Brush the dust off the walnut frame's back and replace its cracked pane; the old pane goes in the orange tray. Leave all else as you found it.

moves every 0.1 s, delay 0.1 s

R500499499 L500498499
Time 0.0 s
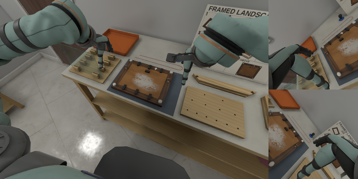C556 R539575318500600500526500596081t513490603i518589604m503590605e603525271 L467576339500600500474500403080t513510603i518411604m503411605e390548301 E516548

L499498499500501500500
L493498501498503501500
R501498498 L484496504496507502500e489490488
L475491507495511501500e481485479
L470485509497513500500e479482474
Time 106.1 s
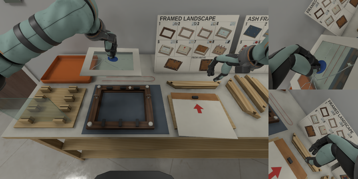C551 R574578328500600499480501598016t513525604i518553605m503554605e629549252 L476569348500600500470500405006t513471604i517451605m504454604e405549296 E500541

hold
hold
B500501500
hold
B500501500
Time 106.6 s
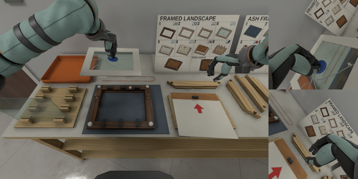C551 R573578328500600499480501598016t513525604i518553605m503554605e628549252 L475569348500600500470500405006t513471604i517451605m504454604e404549296 E500541

B500502500
Lt500491498i500509497 B500502500
B500502500
B500503500
B501504499
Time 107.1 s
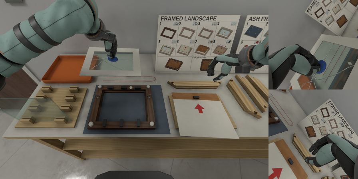C551 R573578328500600499480501598016t513525604i518553605m503554605e629549252 L476569348500600500470500405006t512471604i517451605m504454604e404549296 E500541

B501504500
Lt502490497 B500503500
B500503500
B500504500
B500505500
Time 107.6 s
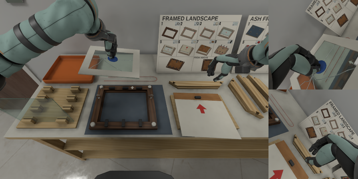C551 R573578328500600499480501598016t513525604i518553605m503554605e629549252 L476569348500600500470500405006t512471605i517451605m503453604e405549296 E500541

B500505500
B501505500
B501505500
B500505500
B500505500
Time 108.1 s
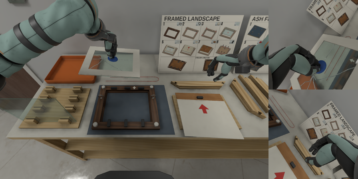C551 R574578328500600499480501598016t513525604i518553605m503554605e628549252 L476569348500600500470500405006t512471605i517451605m503453604e404549296 E500541

B501505500
B501505500
B500505500
B500506500
B500506500
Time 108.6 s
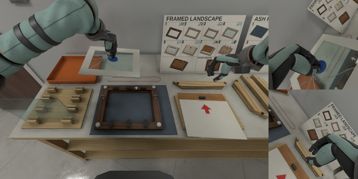C551 R573578328500600499480501598016t513525604i518553605m503554605e629549252 L476569348500600500470500405006t512471605i517450605m503453604e404549296 E500541

B500505500
B501505500
B501505500
B500505500
B500505500
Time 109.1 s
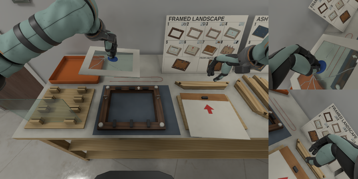C551 R573578328500600499480501598016t513525604i518553605m503554605e629549252 L476569348500600500470500405006t512471605i517450605m503453604e404549296 E500541

B500505500
B500505500
B501504500
B501504500
B500504500
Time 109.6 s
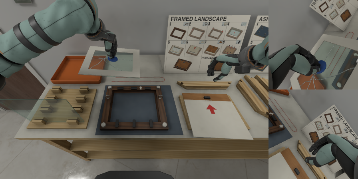C551 R574578328500600499480501598016t513525604i518553605m503554605e629549252 L476569348500600501470500405006t512471605i517450605m503453604e405549296 E500541

B500504500
B500503500
B500503500
B500503500
Lt503490497 B500503500
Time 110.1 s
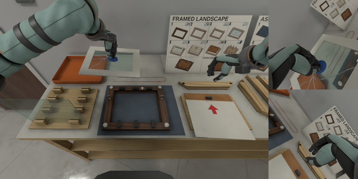C551 R574578328500600499480501598016t513525604i518553605m503554605e629549252 L476569348500600500470500405006t512471605i517450605m503453604e404549296 E500541

hold
B501502500
hold
hold
B500501500
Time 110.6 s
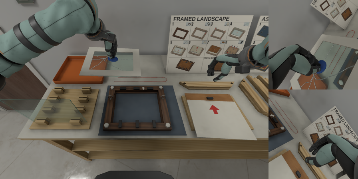C551 R573578328500600499480501598016t513525604i518553605m503554605e628549252 L476569348500600500470500405006t513471605i517450605m504453604e404549296 E500541

hold
hold
B500501500
B500502500
B500503500
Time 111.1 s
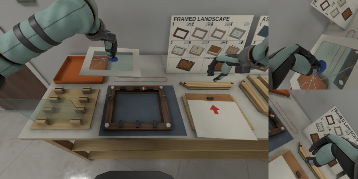C551 R573578328500600499480501598016t513525604i518553605m503554605e628549252 L475569348500600500470500405006t513471605i517450605m504453604e404549296 E500541

B500505500
B500506500
B500507500
B501507500
B501508500
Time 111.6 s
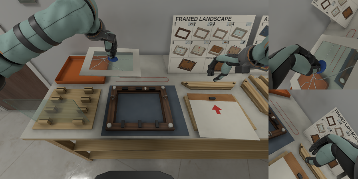C551 R573578328500600499480501598016t513525604i518553605m503554605e628549252 L475569348500600500470500405006t513471605i517450605m504453604e404549296 E500541

B501509500
Lt501489496 B501510499
B501510500
B500510500
B500510500
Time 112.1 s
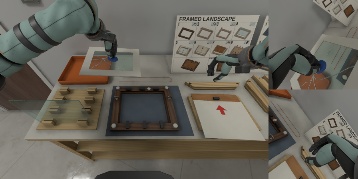C551 R573578328500600499480501598016t513525604i518553605m503554605e628549252 L475569348500600500470500405006t513471604i517450605m504453604e404549296 E500541

B501511500
B501511500
B501510500
B501509500
B500509500
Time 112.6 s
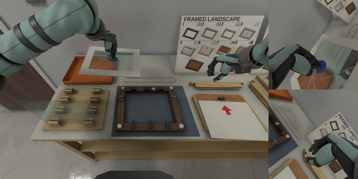C551 R574578328500600499480501598016t513525604i518553605m503554605e629549252 L476569348500600500470500405006t512471604i517450605m503453604e405549296 E500541

B500508500
B501507500
B501506500
B500506500
B500505500
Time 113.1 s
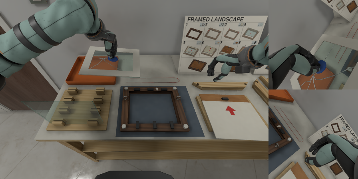C551 R574578328500600499480501598016t513525604i518553605m503554605e629549252 L476569348500600500470500405006t512471604i517450605m503453604e405549296 E500541

B500503500
hold
B500501500
hold
hold
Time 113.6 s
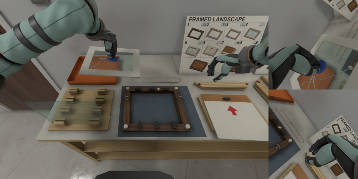C551 R573578328500600499480501598016t513525604i518553605m503554605e629549252 L476569348500600500470500405006t512471604i517450605m503453604e404549296 E500541

B500501500
hold
B500501500
B500502500
B501503500
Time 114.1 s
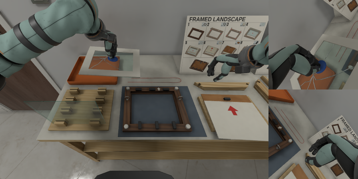C551 R573578328500600499480501598016t513525604i518553605m503554605e629549252 L476569348500600500470500405006t512471604i517450605m503453604e404549296 E500541

B501503500
B500503500
B500503500
B500503500
B500504500
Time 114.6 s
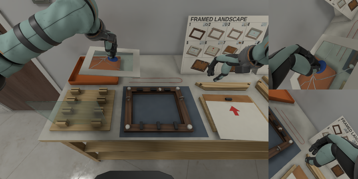C551 R573578328500600499480501598016t513525604i518553605m503554605e629549252 L476569348500600500470500405006t512471604i517450605m503453604e404549296 E500541

B500504500
B501504500
B501504500
B500505500
B500505500
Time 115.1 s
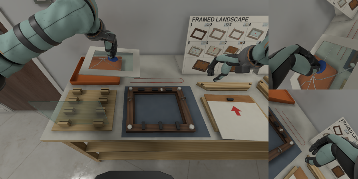C551 R573578328500600499480501598016t513525604i518553605m503554605e629549252 L476569348500600500470500405006t512471604i517450605m503453604e405549296 E500541

B500505500
B500505500
B501505500
B501505500
B500505500
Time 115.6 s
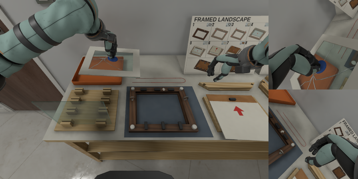C551 R573578328500600499480501598016t513525604i518553605m503554605e629549252 L476569348500600500470500405006t512471604i517450605m503453604e404549296 E500541

B500506500
B500506500
B500505500
B501505500
B501505500
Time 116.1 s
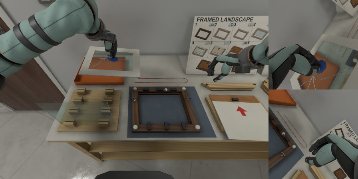C551 R574578328500600499480501598016t513525604i518553605m503554605e629549252 L476569348500600500470500405006t512471604i517450605m503453604e405549296 E500541

B500505500
B500505500
B501505499
B501505500
B500505500
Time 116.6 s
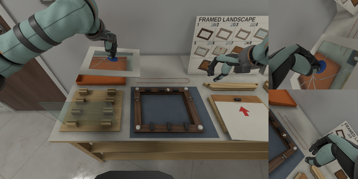C551 R573578328500600499480501598016t513525604i518553605m503554605e629549252 L476569348500600500470500405006t512471604i517450605m503453604e404549296 E500541

B500504500
B500504500
B500504500
B500504500
B500503500
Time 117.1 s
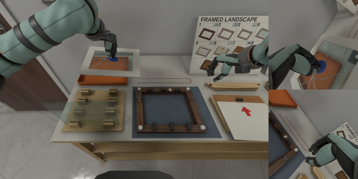C551 R573578328500600499480501598016t513525604i518553605m503554605e628549252 L476569348500600500470500405006t512471604i517450605m503453604e404549296 E500541

B501503500
B501503500
hold
B500502500
hold
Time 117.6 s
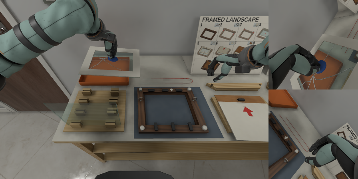C551 R574578328500600499480501598016t513525604i518553605m503554605e629549252 L476569348500600500470500405006t512471604i517450605m503453604e405549295 E500541

B500501500
B500501500
hold
hold
B500501500
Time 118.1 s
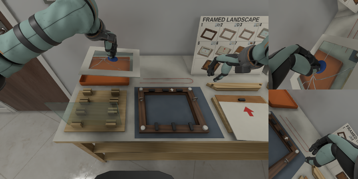C551 R573578328500600499480501598016t513525604i518553605m503554605e629549252 L476569348500600500470500405006t512471604i517450605m503453604e404549296 E500541

B500502500
B500503500
Lt503490497i500509497 B500504500
B500506500
B501507500
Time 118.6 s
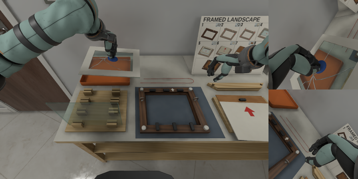C551 R573578328500600499480501598016t513525604i518553605m503554605e628549252 L475569348500600500470500405006t512471604i517450605m503453604e404549296 E500541

B501508500
B500508500
B500509500
B501510500
B501510500
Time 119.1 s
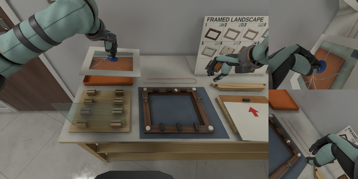C551 R573578328500600499480501598016t513525604i518553605m503554605e628549252 L476569348500600500470500405006t513471604i518450605m504453604e404549296 E500541

B501510500
B501510500
B501510500
B501510500
B500509500
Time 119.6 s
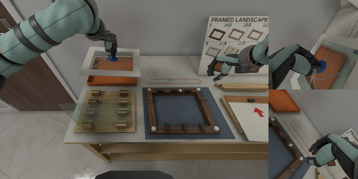C551 R573578328500600499480501598016t513525604i518553605m503554605e629549252 L476569348500600500470500405006t513471604i518450605m503453604e404549296 E500541

B500508500
B501508500
B501507500
B500505500
B500504500
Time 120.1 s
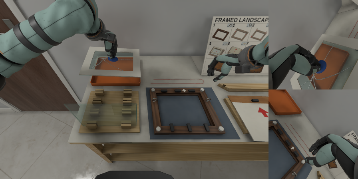C551 R573578328500600499480501598016t513525604i518553605m503554605e628549252 L476568348500600500470500405006t513471604i518450605m503453604e404549296 E500541

Lt501490497m500499500 B500503500
hold
B500501500
Lt501490497m500501500
hold
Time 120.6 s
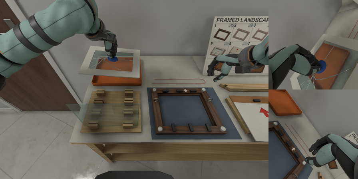C551 R573578328500600499480501598016t513525604i518553605m503554605e629549252 L476569348500600500470500405006t512471604i518450605m503452604e404549296 E500541

B500501500
hold
B500502500
B501502500
B501502500
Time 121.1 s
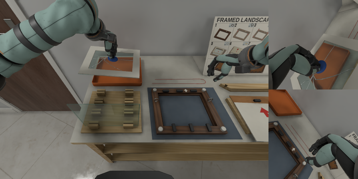C551 R573578328500600499480501598016t513525604i518553605m503554605e628549252 L475569348500600500470500405006t512471604i518450605m503453604e404549296 E500541

B500503500
B500504500
B500503500
B500503500
B500504500
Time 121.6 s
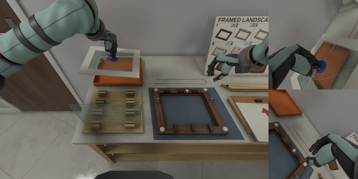C551 R573578328500600499480501598016t513525604i518553605m503554605e629549252 L476569348500600500470500405006t512471604i518450605m503453604e405549296 E500541

B500505500
B501505500
B501504500
B500504500
B500505500
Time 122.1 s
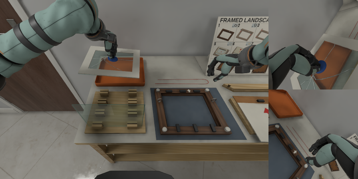C551 R573578328500600499480501598016t513525604i518553605m503554605e628549252 L476569348500600500470500405006t512471604i518450605m503453604e404549296 E500541

B500505499
B500505499
B501506500
B501506500
Lt503490497 B500505500
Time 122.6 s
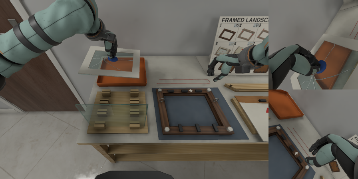C551 R573578328500600499480501598016t513525604i518553605m503554605e628549252 L475568348500600500470500405006t512471604i518450605m503453604e404549296 E500541

B500505500
B501505500
B501505500
B500506500
B500506500
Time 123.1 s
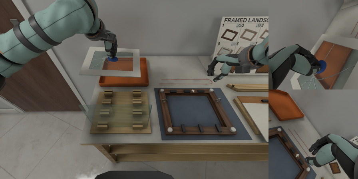C551 R573578328500600499480501598016t513525604i518553605m503554605e628549252 L476568348500600500470500405006t513471604i518450605m503453604e404549296 E500541

B500505500
B500505500
B501505500
B501504500
B500504500
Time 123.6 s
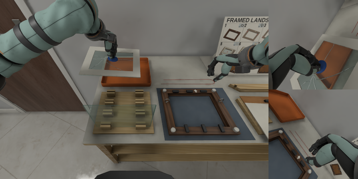C551 R573578328500600499480501598016t513525604i518553605m503554605e629549252 L476569348500600500470500405006t513471604i518450605m503453604e404549296 E500541

B500504500
B500504500
B500504500
B500504500
B501503500
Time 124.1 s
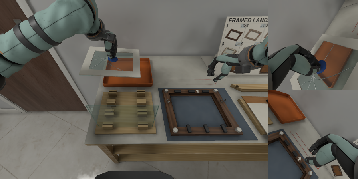C551 R573578328500600499480501598016t513525604i518553605m503554605e629549252 L476569348500600500470500405006t513471604i518450605m503453604e404549296 E500541

B501503500
hold
B500502500
hold
B500502500
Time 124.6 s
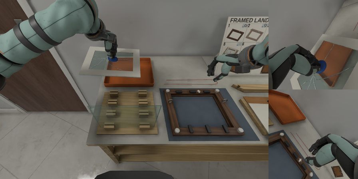C551 R574578328500600499480501598016t513525604i518553605m503554605e629549252 L476569348500600500470500405006t513471604i518450605m503453604e404549295 E500541

hold
hold
hold
hold
hold
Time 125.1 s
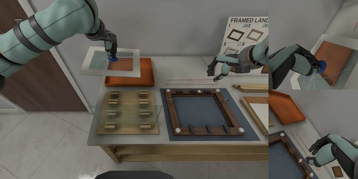C551 R574578328500600499480501598016t513525604i518553605m503554605e629549252 L476569348500600500470500405006t513471604i518450605m503453604e405549296 E500541

hold
hold
L502504505
L506510512499500499500
L511517521499500498500
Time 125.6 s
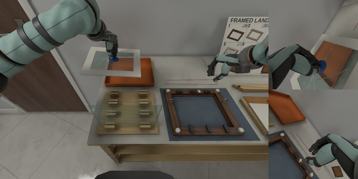C551 R574578328500600499480501598016t513525604i518553605m503554605e629549252 L476570349500600500470500405006t513471604i518450605m503453604e405550296 E500541

L514524527499500498500
L516528530499500498500
L517528531500500497500
L516528531500500497500
L515528530500500498500
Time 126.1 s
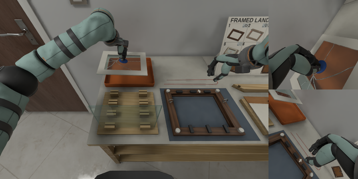C551 R573578328500600499480501598016t513525604i518553605m503554605e628549252 L485585366504600497470498405006t513471604i518450605m503453604e417558300 E500541

L513530525500500498500
L509531518
L504527509
L501520502501500499500
L499510499
